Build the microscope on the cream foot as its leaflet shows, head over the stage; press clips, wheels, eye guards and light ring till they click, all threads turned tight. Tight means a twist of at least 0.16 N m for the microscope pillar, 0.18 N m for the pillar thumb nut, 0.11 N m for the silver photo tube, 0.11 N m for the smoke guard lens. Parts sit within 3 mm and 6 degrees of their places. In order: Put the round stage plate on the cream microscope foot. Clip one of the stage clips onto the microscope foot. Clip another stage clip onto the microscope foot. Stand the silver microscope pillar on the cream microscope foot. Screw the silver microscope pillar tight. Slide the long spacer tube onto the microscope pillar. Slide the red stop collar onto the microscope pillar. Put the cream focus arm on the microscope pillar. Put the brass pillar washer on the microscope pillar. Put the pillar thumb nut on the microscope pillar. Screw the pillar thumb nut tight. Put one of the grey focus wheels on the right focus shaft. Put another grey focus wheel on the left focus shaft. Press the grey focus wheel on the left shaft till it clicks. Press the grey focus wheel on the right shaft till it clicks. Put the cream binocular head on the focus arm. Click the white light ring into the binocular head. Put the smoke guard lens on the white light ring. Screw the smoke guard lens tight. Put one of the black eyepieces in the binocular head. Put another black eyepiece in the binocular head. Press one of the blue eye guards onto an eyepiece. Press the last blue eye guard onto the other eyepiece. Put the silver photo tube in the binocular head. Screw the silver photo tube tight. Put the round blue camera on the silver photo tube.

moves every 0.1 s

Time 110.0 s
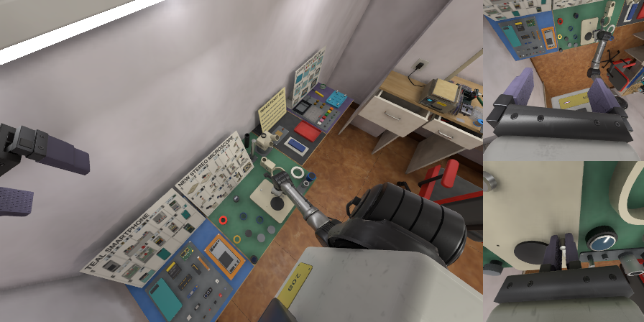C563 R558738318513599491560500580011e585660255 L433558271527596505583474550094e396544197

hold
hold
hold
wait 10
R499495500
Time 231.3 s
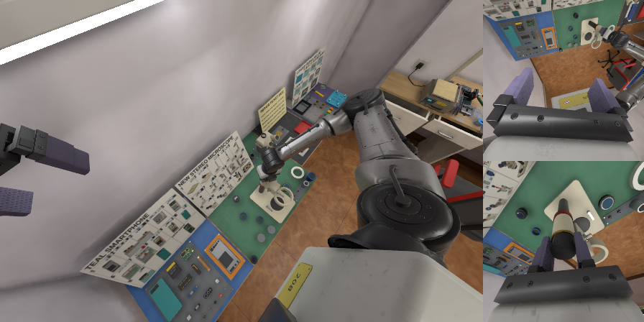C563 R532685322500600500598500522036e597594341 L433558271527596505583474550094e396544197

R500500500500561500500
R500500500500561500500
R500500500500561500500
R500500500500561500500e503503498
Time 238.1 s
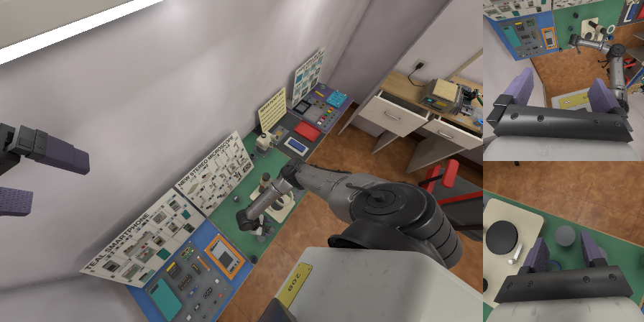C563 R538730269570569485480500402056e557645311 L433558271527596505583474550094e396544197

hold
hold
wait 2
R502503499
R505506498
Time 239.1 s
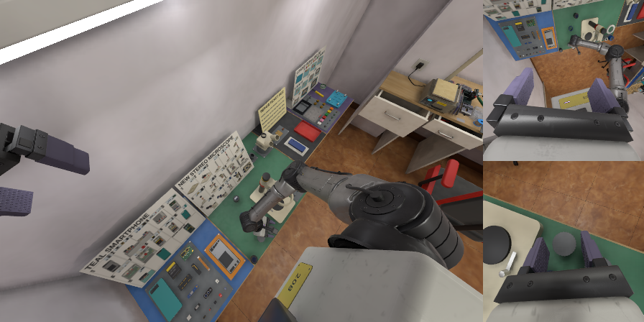C563 R543735267570570486480500402056e559647309 L433558271527596505583474550094e396544197

R510511498
R507507499
hold
hold
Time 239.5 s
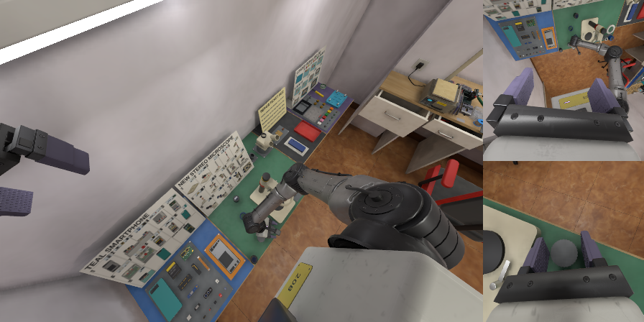C563 R546738267570570486480500402056e560648307 L433558272527596505583474550094e396544197

R501500500500500500471
hold
hold
hold
hold
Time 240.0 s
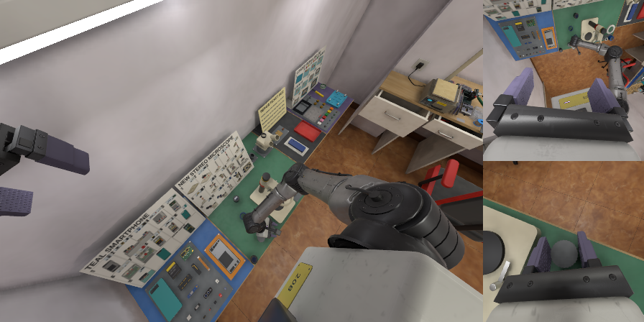C563 R546738267570570486480500402042e560648307 L433558272527596505583474550094e396544197

hold
hold
hold
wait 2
R499493500
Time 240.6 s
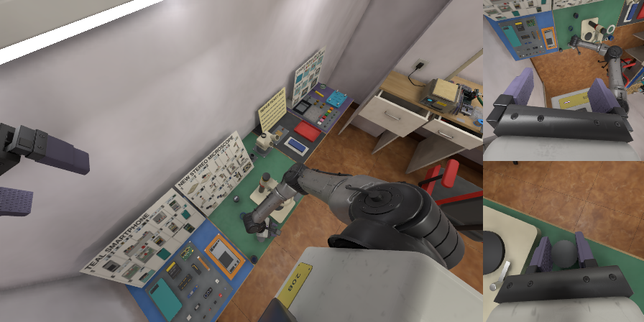C563 R546738267570570486480500402040e560648307 L433558271527596505583474550094e396544197

R498484500499500499500
R494467501497501499500e504487519
R490451501496501499500e505482526
R488438503494501499500e507478529
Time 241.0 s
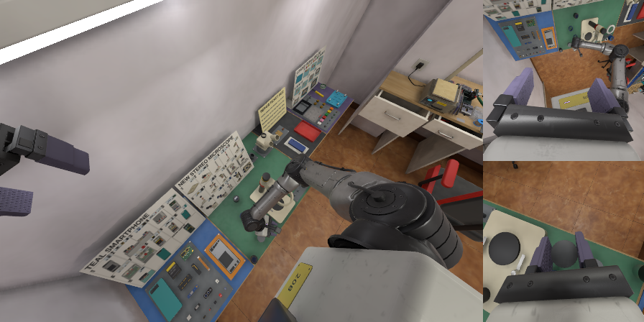C563 R544726267571569483480497402040e562644314 L433558271527596505583474550094e396544197

R488432503491501498500e508477528
R488430506487501497500e509475527
R488430509485502497500e509474526
R490431513482503497500
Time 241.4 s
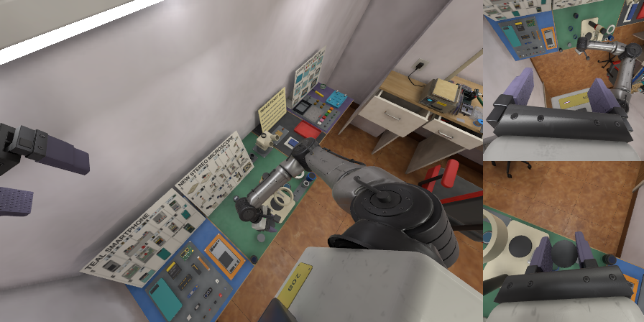C563 R538694270572563469477479405040e566634325 L433558272527596505583474550094e396544197

R492432517479503498500
R494434524474504499500
R497438530470506501500
R501445538466509505500
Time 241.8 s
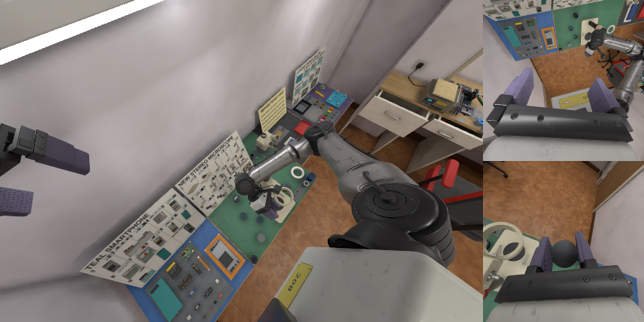C563 R537668280568547444472446421040e575621335 L433558272527596505583474550094e396544197

R505455545465511509500
R509472552468513516500
R513488555473514523500
R517506555480514529500
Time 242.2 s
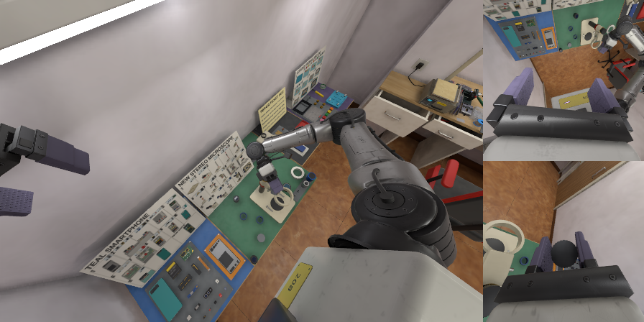C563 R541658301545532417481412456040e592608338 L433558271527596505583474550094e396544197

R519521552487514532500
R520535547492512533500
R521545542496510533500
R520553535497508530500
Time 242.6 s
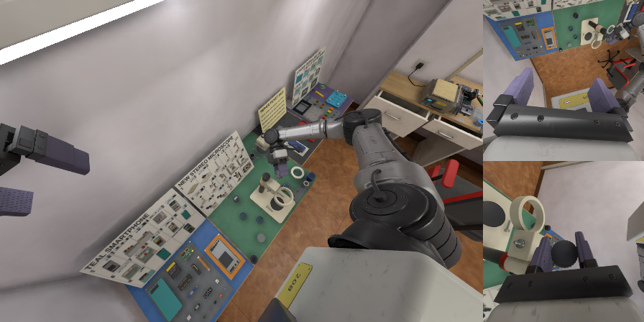C563 R549673320514536408517407466040e601606335 L433558272527596505583474550094e396544197

R519557527498506526500e493523492
R516556517499504519500
R512549508500503512500
R505534500
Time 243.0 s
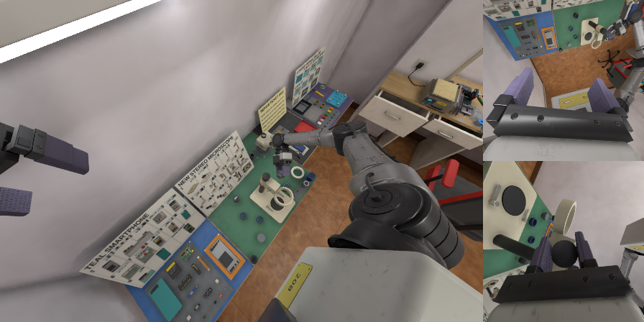C563 R555693326500535406537413467040e597616331 L433558271527596505583474550094e396543197

R500518497
R498507498
hold
hold
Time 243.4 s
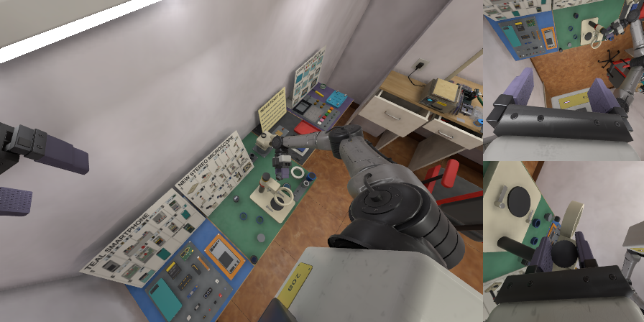C563 R555696325500536407537413467040e595619330 L433558271527596505583474550094e396543197

hold
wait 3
R499500498
R497500496500500501500
R495500495
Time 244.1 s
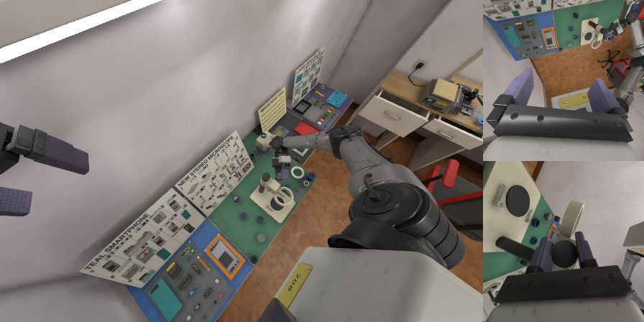C563 R554696324500536407538414466040e595619330 L433558271527596505583474550094e396543197

R495499495
R496499495500499500500
R498500497
hold
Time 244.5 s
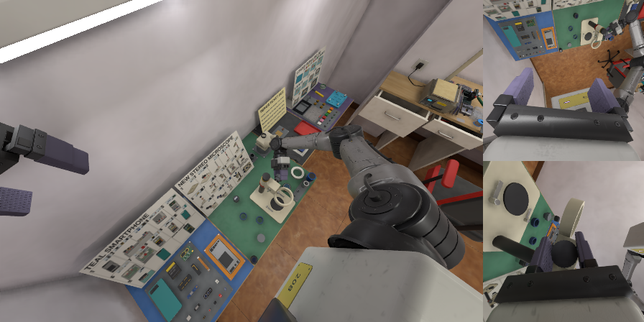C563 R553696323501536407538414466040e595620330 L433558272527596505583474550094e396543197

hold
R500500499
R502500501
hold
hold
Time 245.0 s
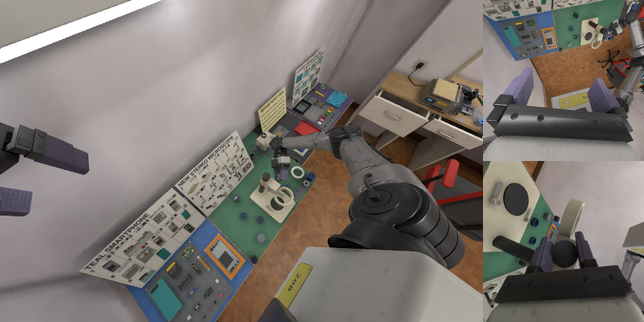C563 R553696324501536407538414467040e595620330 L433558271527596505583474550094e396543197

hold
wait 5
R501501500
R499501499
R498500497
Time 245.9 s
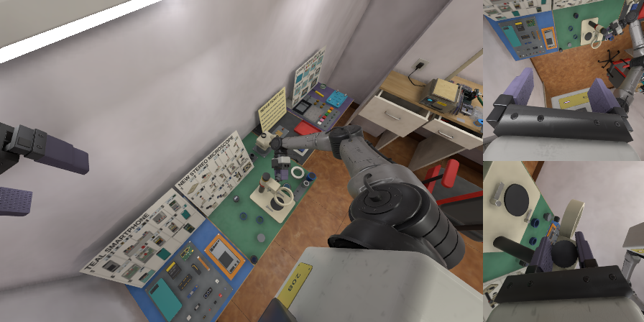C563 R553696324501536407538414467040e595620330 L433558272527596505583474550094e396543197

R497500497
hold
hold
R500500499
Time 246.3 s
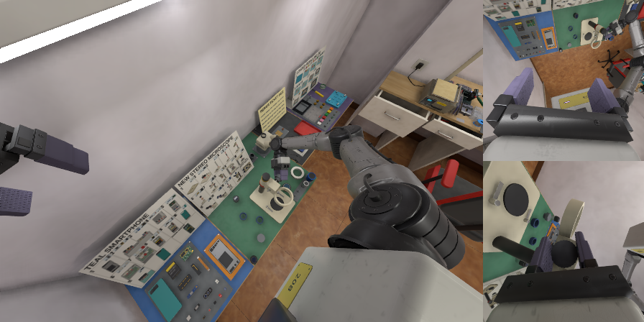C563 R553696323501536407538414467040e595620330 L433558272527596505583474550094e396543197

R501500501
R501500502
R499499502
R497499500
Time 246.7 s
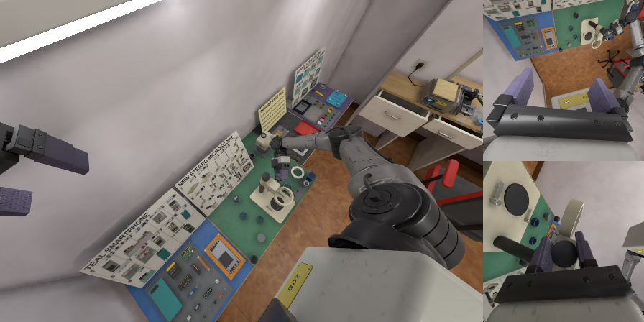C563 R553696324501536407538414467040e595620330 L433558272527596505583474550094e396543197

R496499497
hold
hold
hold
R500500501
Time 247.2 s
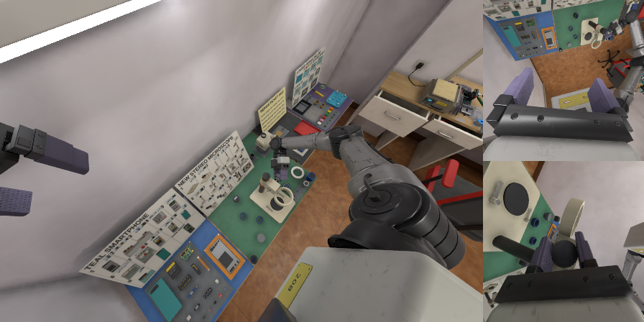C563 R553696323501537407537414466040e595620330 L433558272527596505583474550094e396543197

R501500502
R502501502
hold
R499501498
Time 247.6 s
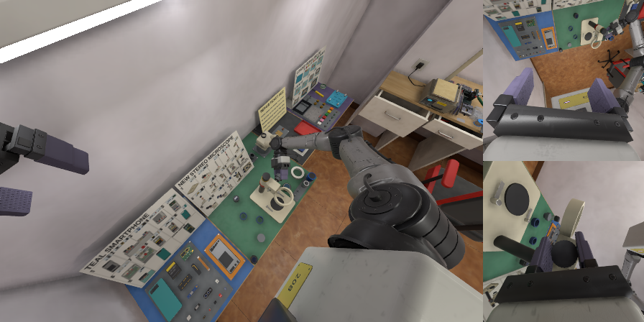C563 R553696324501536407538414467040e595620330 L433558272527596505583474550094e396543197

R497500496
hold
hold
hold
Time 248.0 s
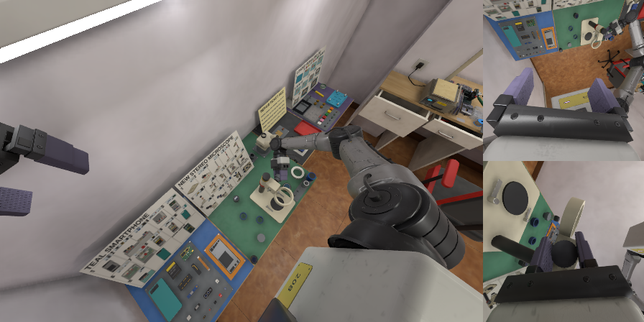C563 R552696323501536407538414467040e595620330 L433558271527596505583474550094e396543197

hold
R499501499
hold
R497500497
R496500495
R496500496
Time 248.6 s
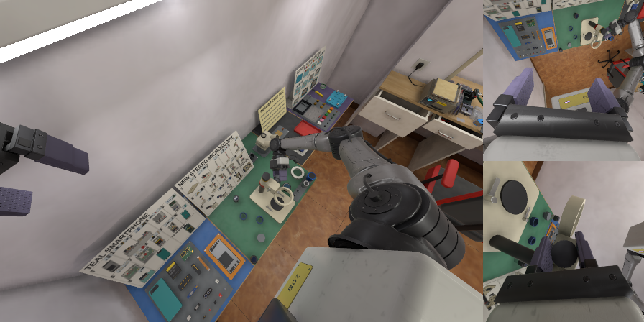C563 R551696322501536407538414467040e595620330 L433558271527596505583474550094e396543197

R498500498
hold
R499500499
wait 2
R499500499500500500511
hold
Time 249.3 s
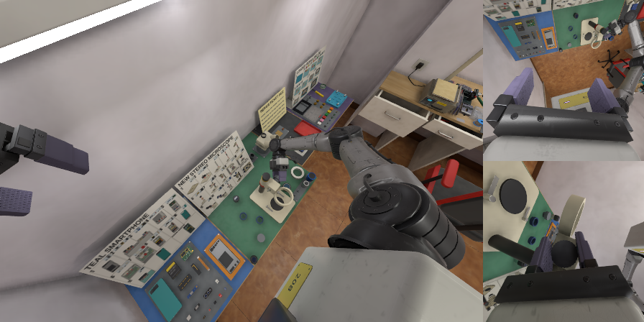C563 R551696322501536407538414467040e595620330 L433558272527596505583474550094e396543197

hold
hold
hold
hold
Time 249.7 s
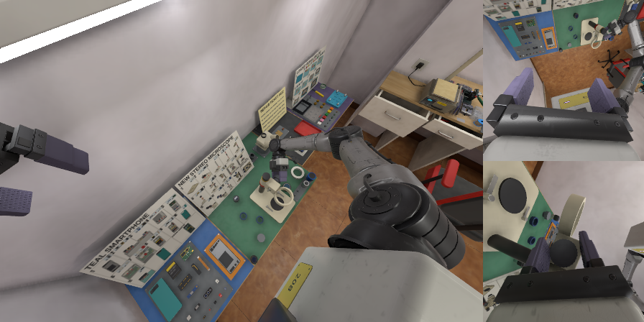C563 R551696321501536407538414467051e595620329 L433558272527596505583474550094e396543197

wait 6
R500498504
R500496510
R499490518
R498484522500500499500
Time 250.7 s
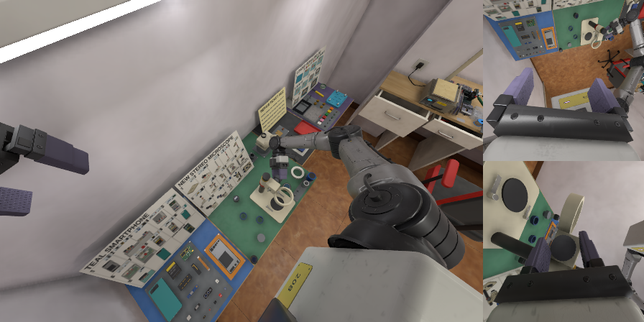C563 R551694325501536407538414467051e594620330 L433558271527596505583474550094e396543197

R497471517500499495500e501482511
R496459507501498490500
R493448495502497484500
R490443484503497479506
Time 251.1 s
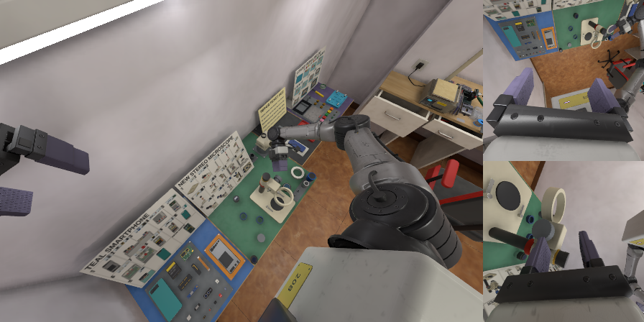C563 R549679329508537408527410466051e597610335 L433558272527596505583474550094e396544197

R487444475505497475500
R485449470506496472500
R484458466509496470500
R482467462511496470500
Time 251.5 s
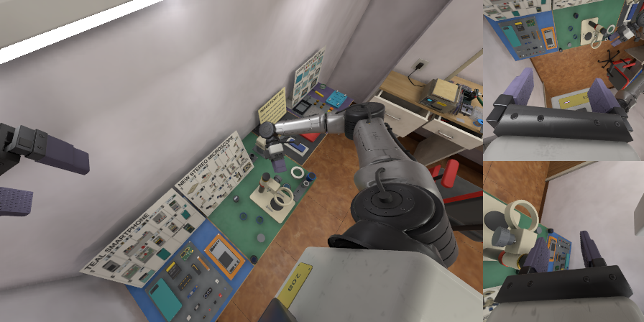C563 R543658317527539412493410457057e600601338 L433558271527596505583474550094e396544197

R481478459514496471500
R480489455517496472500e471510507
R479503452521495475500
R480516451523495478500
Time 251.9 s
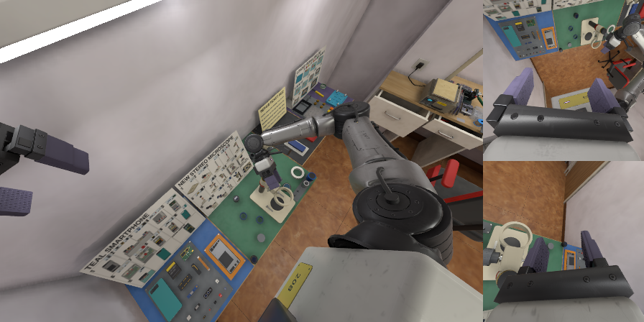C563 R535652299549544425464432436057e589605340 L433558272527596505583474550094e396543197

R481530452524496483500
R482540456524497487500
R485549461522498491500
R487554466520498495500
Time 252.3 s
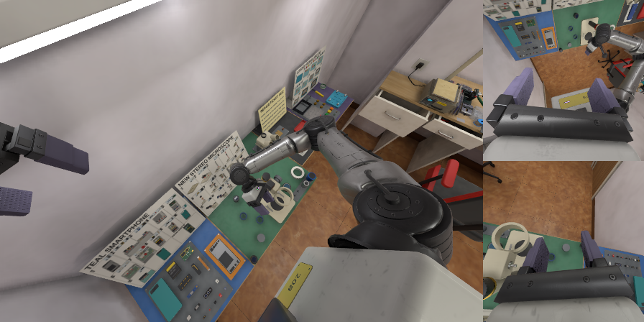C563 R527668281563555444457465417057e571619337 L433558272527596505583474550094e396543197

R490558470518499497500
R491560473516500499500
R493563476513500500500
R494564479511501500500
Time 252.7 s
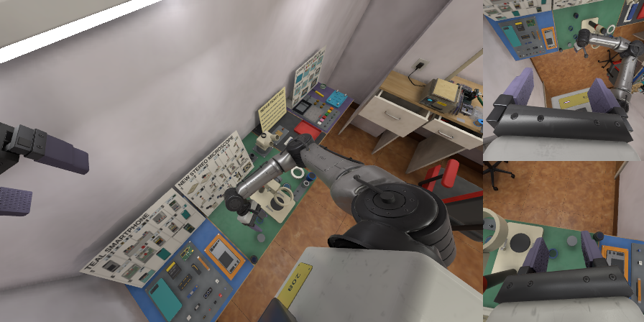C563 R524693270565563459457486411057e559632327 L433558272527596505583474550094e396543197

R495565481510501501500e479526470
R497564483509501501500e480524469
R499559485507501501500e484522469
R502551488505501501500e488519472
